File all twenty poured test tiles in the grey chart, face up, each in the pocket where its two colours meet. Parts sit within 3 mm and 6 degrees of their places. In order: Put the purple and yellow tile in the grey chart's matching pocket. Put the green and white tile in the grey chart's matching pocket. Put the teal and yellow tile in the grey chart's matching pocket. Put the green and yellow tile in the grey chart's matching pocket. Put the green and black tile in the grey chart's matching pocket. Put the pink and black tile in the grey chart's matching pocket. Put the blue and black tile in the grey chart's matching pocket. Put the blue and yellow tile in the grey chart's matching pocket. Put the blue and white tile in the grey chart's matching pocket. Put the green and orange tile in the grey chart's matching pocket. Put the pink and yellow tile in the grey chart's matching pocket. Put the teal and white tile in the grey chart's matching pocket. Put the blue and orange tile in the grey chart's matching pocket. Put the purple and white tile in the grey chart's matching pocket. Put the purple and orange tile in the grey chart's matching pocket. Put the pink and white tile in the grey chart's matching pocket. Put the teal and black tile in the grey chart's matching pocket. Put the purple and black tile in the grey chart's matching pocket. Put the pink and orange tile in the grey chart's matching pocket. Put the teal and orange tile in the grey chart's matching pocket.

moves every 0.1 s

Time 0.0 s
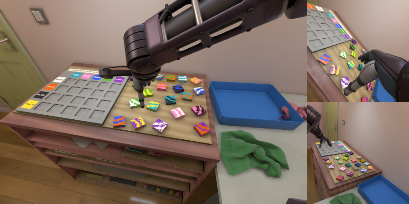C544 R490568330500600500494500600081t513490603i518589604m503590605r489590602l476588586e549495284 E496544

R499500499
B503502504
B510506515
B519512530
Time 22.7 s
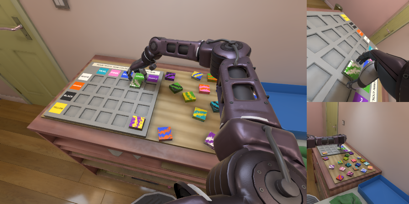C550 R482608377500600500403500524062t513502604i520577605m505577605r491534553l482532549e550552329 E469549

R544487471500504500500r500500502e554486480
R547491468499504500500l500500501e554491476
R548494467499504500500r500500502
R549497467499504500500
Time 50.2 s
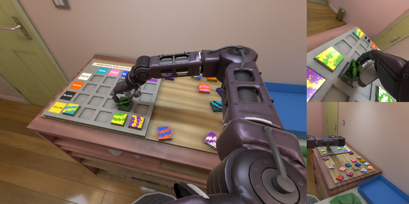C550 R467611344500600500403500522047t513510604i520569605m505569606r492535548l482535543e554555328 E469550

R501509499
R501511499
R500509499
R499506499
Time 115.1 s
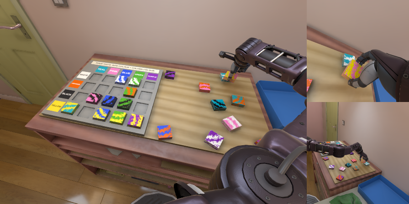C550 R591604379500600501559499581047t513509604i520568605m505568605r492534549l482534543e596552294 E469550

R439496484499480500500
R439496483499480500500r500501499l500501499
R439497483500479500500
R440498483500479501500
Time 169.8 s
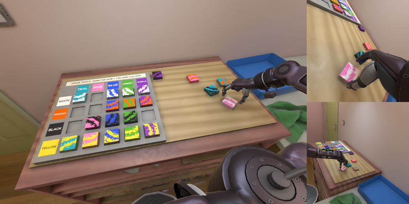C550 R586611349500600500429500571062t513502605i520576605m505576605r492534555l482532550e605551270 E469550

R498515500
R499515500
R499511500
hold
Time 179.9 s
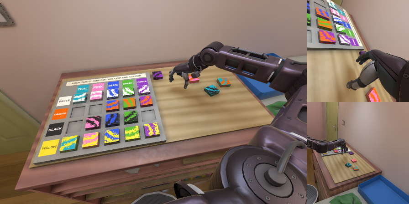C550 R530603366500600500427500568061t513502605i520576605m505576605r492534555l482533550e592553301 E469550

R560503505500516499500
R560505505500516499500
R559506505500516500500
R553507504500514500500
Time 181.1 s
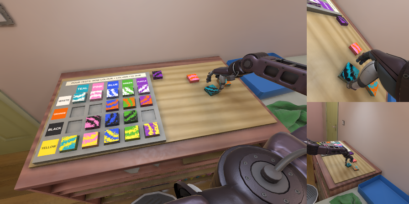C550 R572610369500600500457500590061t513502605i520576605m505576605r492534555l482533550e600551286 E469550

hold
hold
hold
R497500500
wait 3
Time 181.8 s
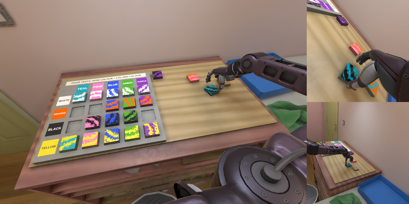C550 R571610369500600500457500590061t513502605i520576605m505576605r492534555l482533550e600551287 E469550

R499506500
R499513500
R499517499
R499514499
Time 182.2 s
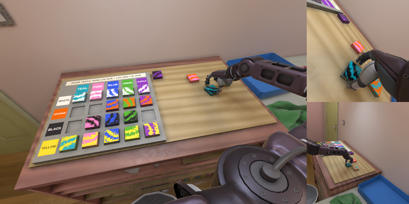C550 R571615369500600500457500590061t513502605i520576605m505576605r492534555l482533550e599551288 E469550

R499508499
hold
hold
hold
R498500500t500511500i500489500m500488500
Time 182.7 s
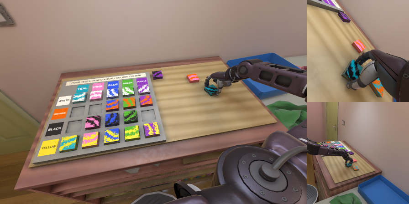C550 R572616369500600500457500590061t513502605i520575606m505576605r492534555l482533550e599551288 E469550

R498501500
Rt500511500i500489500m500488500
Rt500501500i500500499m501500500
Rt501509499i500498499m500497499r500500499l500500499
Rt501517498i499494499m500494498r500500497l500500498
R499497499t501519498i499492500m500492498
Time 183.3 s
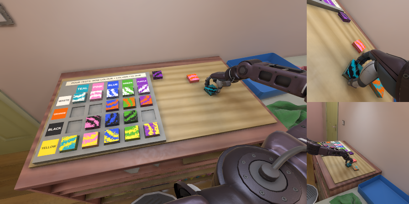C550 R571617369500600500457500590048t513509605i520569605m505569605r492534554l482533549e599551288 E469550

R499492500t501519497i499490499m500489498l501500498
R499484500i499489499r500500498l501500498
R496479499r500500498
R484477494500497500500r500500498l500500498
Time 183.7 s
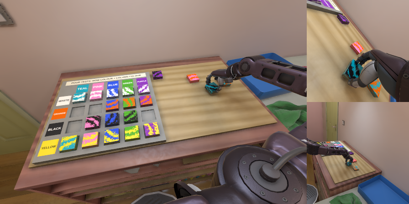C550 R571612369500600500457500590047t513509604i520568605m505568605r492534552l483533547e600551287 E469550

R470478489500493500500
R456482484500489500500t501520497r500500498l500500498
R448487482500487500500
R442491480500486500500
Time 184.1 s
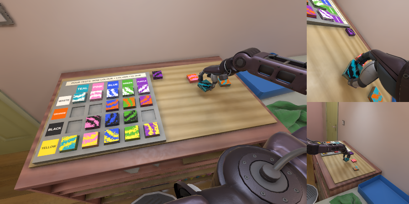C550 R557605364500600500446500584047t513509604i520568605m505568605r492534549l482533545e600550287 E469550

R442494480500486500500i500491499r499501498l500501499
R441495480500485500500
R443496480500486500500
R442496480500486500500
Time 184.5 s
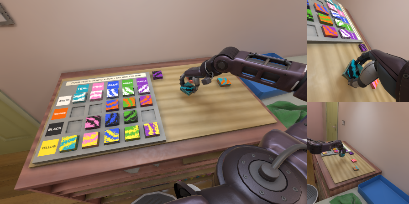C550 R535603357500600501432500573047t513509604i520568605m505568605r491534548l482534544e597551293 E469550

R442497480499486500500r500501499l500501499
R442497480499486500500
R442498480500486500500e477505531
R443498480500486500500e474504531
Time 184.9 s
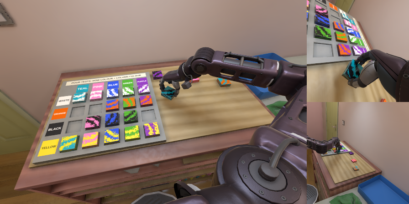C550 R513602350501600500419501559047t513509604i520568605m505568605r492535547l482535543e589554303 E469550

R442498479500485501500e471503531
R443500479500486501500e466504531
R442500479500486500500
R443500480500486500500
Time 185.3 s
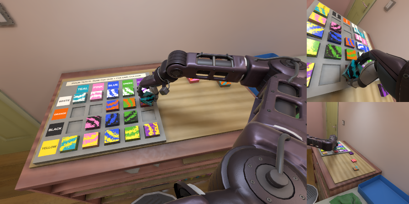C550 R491602342500600500410500543047t513509604i520568605m505568605r492535547l482535543e576556316 E469550

R443500480500486500500
R443501480500486501500
R443501479500486501500
R442501479500486500500
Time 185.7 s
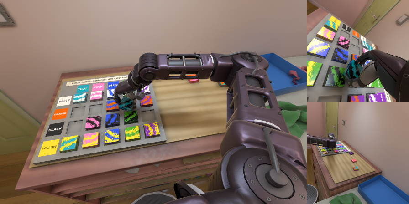C550 R469603335500600500403500525047t513509604i520568605m505568605r492535547l482535543e558558326 E469550

R443501479500486500500e447503515
R442502479500486500500e444500512
R443503479500486501500
R444505479501486501500
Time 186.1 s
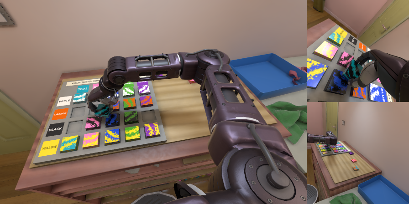C550 R447604327501600500400501506047t513509604i520568605m505568605r492535547l482535543e537559331 E469550

R444505480501486501500
R449506481500487500500
R456507484500489500500
R466507487500492501500
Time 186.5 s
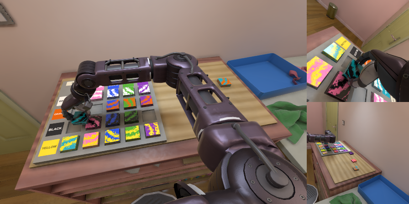C550 R428606321501600500401501489047t513509604i520568605m505568605r492535547l482535543e517561330 E469550

R474508490500494501500
R484507493
R491506495501498500500
R497504497
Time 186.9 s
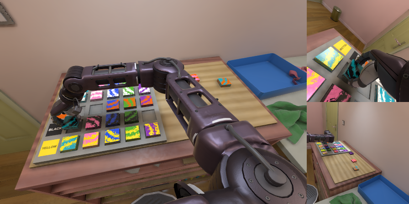C550 R420609318500600500401500483047t513509604i520568605m505568605r492535547l482535543e509564328 E469550

hold
R500500499
hold
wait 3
R501499498
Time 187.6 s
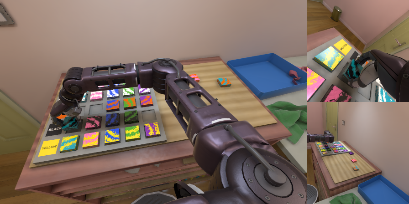C550 R420609318500600500401500483047t513509604i520568605m505568605r492535547l482535543e509564328 E469550

hold
hold
Rt502520498r500501500
hold
hold
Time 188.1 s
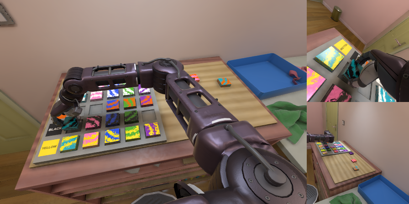C550 R420609318500600500401500483047t513509605i520568605m505568605r492536547l482535543e509564328 E469550

R500505498
R500510498500499500500
R499512498
R499509499e499502499
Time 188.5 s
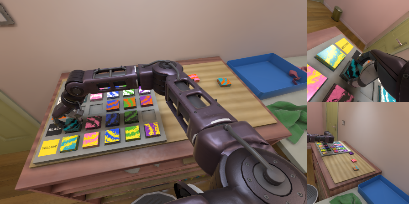C550 R420612318500600500402500482047t514509605i520568605m505568605r492536547l482535543e509566328 E469550

R499507499
R500504499
R500503498
hold
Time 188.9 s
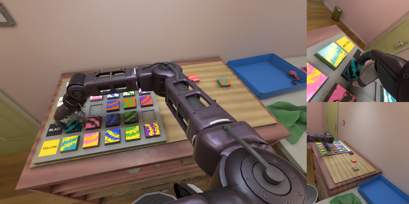C550 R420615318500600500402500482047t514508605i520568605m505568605r492536547l482535543e509566327 E469550

hold
R500501499t501515498i499493499m499492498
R500502499t500505500i500498500m500497500
Rt500499500i500501500m500501500
Rt500497500i500503500m500504500
R500501499t500496500i500505500m500506500
R499498499t500494500i500508500m500509500r500498502l501498502
